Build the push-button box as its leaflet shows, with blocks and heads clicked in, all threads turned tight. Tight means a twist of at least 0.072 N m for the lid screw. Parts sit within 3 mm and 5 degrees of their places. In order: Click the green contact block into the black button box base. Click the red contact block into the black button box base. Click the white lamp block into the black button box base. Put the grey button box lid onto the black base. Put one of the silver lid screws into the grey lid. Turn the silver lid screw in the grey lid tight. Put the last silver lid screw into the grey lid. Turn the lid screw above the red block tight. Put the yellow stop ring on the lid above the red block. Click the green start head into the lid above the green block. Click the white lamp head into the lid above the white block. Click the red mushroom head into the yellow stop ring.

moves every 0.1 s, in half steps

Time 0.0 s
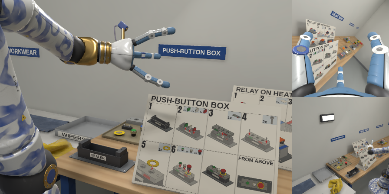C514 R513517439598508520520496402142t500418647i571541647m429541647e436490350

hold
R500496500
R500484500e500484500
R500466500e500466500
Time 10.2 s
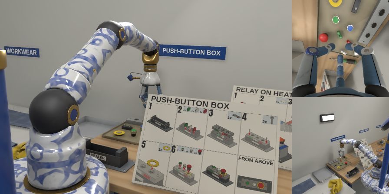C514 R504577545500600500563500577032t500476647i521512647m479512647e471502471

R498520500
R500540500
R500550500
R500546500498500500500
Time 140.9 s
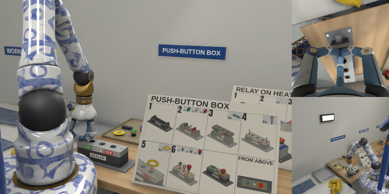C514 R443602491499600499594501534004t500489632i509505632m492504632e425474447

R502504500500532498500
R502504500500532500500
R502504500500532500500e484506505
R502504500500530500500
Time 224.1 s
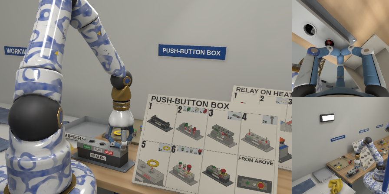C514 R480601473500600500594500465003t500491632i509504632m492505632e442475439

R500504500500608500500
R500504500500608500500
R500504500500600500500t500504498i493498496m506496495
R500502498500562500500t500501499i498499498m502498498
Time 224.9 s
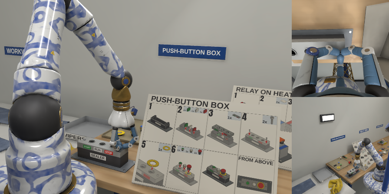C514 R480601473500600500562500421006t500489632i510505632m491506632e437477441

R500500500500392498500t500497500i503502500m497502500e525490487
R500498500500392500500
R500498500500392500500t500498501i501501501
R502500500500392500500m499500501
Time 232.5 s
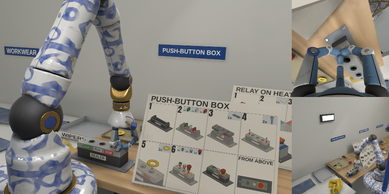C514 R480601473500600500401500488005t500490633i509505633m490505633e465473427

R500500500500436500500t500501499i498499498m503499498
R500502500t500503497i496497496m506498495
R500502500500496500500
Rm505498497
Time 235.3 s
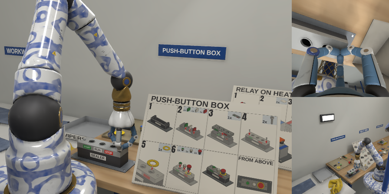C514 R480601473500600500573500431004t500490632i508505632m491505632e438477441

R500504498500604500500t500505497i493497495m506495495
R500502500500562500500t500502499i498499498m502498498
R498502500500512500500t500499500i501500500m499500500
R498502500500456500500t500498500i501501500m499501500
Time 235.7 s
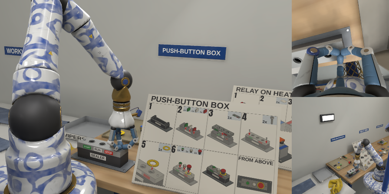C514 R480601473500600501535501406004t500490632i509505632m491505632e434479443

R500502500500414500500t500497500i502501500m498501500
R500500500500392498500t500497500i502501500m497502500
R500500500500388498500t500497500i503501500m496502500
R500500500498390500500i503501500
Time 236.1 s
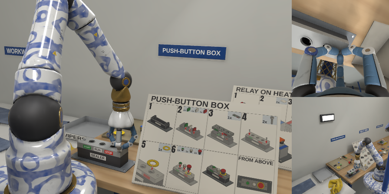C514 R480602473501600501587500451010t500486632i511506632m489506632e440476439

R500500500498390500500
R500500500500390500500m500500501
R500500500500390500500
R502500500500390500500
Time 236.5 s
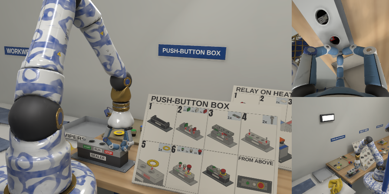C514 R480602473501600500596499528013t500485632i513507632m487506632e446474436

R502500500500390500500
R500500500500392500500m500501500
R500500500498390500500
R500500500498390500500
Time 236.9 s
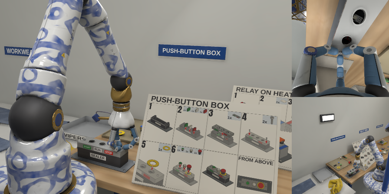C514 R480602473500600500547500588013t500485632i513507632m488507632e452474433

R500498500500390500500
R500498500500390500500
R500500500500390498500m499501500e515498492
R500502500500390498500
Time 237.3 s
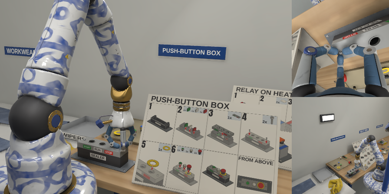C514 R480602473501600500469500595013t500485632i513507632m488507632e457473431

R500500500500390500500
R502500500498390500500
R502500500500390500500t500502501i498499501m502499501
R500500502500390500500t500504501i496498501m504498501
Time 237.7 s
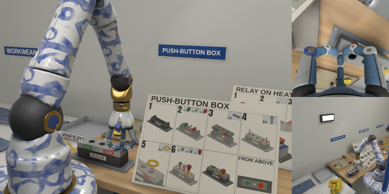C514 R480602473500600500410500544013t500485632i512507632m487508632e462473429

R500500500500390498500t500505500m504498500
R500502500500390498500t500505500i496498500m504497500
R500502500500398500500t500505500i500499500m504497500
R500500500500434500500t500501499i499499499m502499499
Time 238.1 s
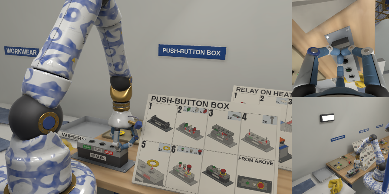C514 R480601473501600500405501468004t500491633i509506633m491505633e467474426

R500502500t500502497i495496496m505498496
R500502500500496500500
Ri495497497m504499497
Rt500502499
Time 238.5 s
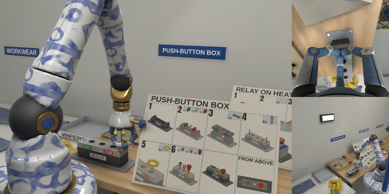C514 R480602473500600501410501457004t500491631i509506632m491505632e467474426

R500502500500508500500i494496496m505499496
R500502498500546500500t500503499m506498496
R498502498500586500500t500503498i493496495m507498495
R498502498500606502500
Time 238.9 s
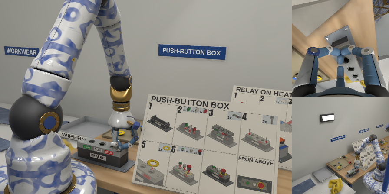C514 R480602473501600501400501496004t500491631i509505632m491505632e465473427

R498502498500612502500t500504498i492496495
R498502498500612502500i492496494m508497495
R498502498500612500500
R498502498500612500500t500505497i491496493m508496494
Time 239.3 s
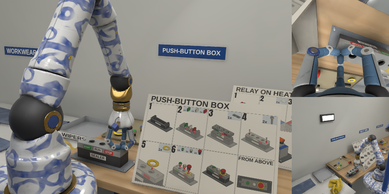C514 R480602473501600501427500569004t500491631i509505632m491505632e461473429

R498502498500614500500e470502518
R498502498500612502500
R498502498500612502500
R498502498500612502500
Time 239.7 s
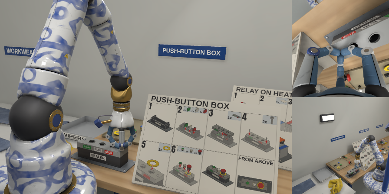C514 R480602473500600500499500600004t500491631i509505632m491505632e455473432

R498502498500614500500
R498502498500612500500
R500502498500612500500
R500502498500612500500
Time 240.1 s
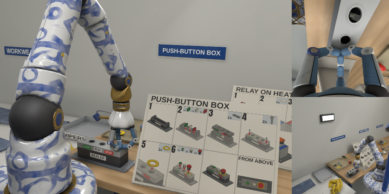C514 R480602473501600500571500571004t500491631i509505632m492506632e450474434

R500502498500614500500
R500504498502612502500
R500504498502612500500
R500502498500612500500e464510519
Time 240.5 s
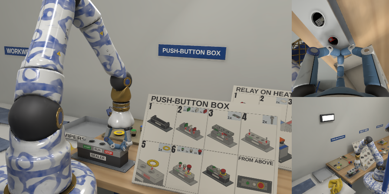C514 R480602473501600501600499499004t500491631i509505632m492506632e445475437

R500502498500612500500
R500504498500614500500
R500504498500612500500t500504498i489496493
R498504498500612500500
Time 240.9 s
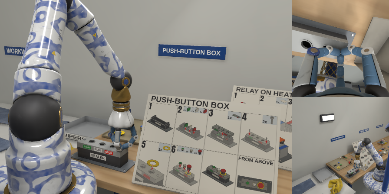C514 R480602473500600500569500427004t500491631i509505632m492505631e438477441

R499504496500604500500t500503498i492497494m506497496
R498502498500564500500t500501500i497499499m502499499
R498502498500514500500t500499500i501500500m500501500
R498502498500456500500i501501500m499501500
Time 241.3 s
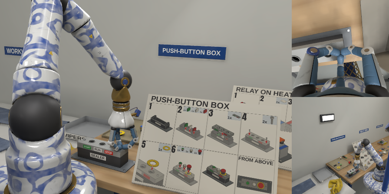C514 R480602473501600500542500409005t500490631i510505632m492505631e434479443

R500502498500414500500t500498500i502501500m498501500
R500502498500394500500t500497500i502502500m497502500
R500500500500390500500t500497500i503501500
R500500500500390500500i503501501m498501500
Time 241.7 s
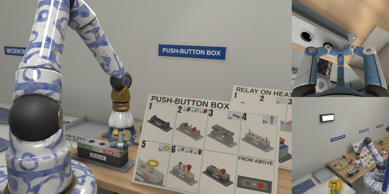C514 R480602473500600500593500463010t500487631i512506632m489507631e440476439

R500500500500390500500
R500500500500390500500
R500500500498390500500
R500500500498390500500
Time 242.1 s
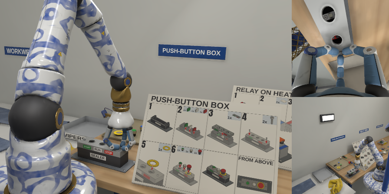C514 R479602473500600500591500541012t500486631i512507632m489507631e447474436

R500500500500390500500
R500500500500390500500
R500500500500390500500i501500501
R500500500500390500500
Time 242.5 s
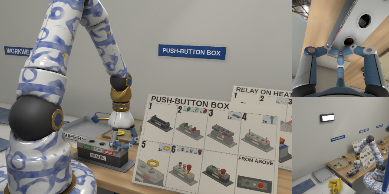C514 R479602473500600500534500594012t500486631i513507632m489507631e452473433

R500500500500392498500e517498492
R500500500500390498500
R500500500498390500500
R502502500498390500500
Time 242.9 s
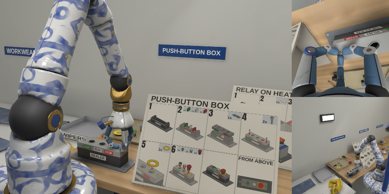C514 R480602473500600500457500590012t500486631i513507632m489507631e457473431

R502502500500390500500
R500502500500390498500
R500502500500390498500t500501501i499499501m501499501
R500502500500390500500t500504501i497498501m503498501
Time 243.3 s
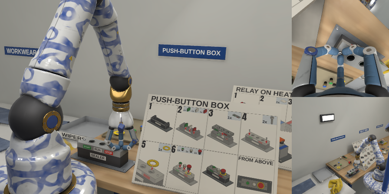C514 R480602473501600500405501531010t500487632i511507632m489507632e462473429

R502502500500390500500i497498501
R500502500500392498500t500504501i497498501m503498501
R500502500500398498500t500499501i497498501m499500501
R500502500500434500500t500500499i499499499m501500499
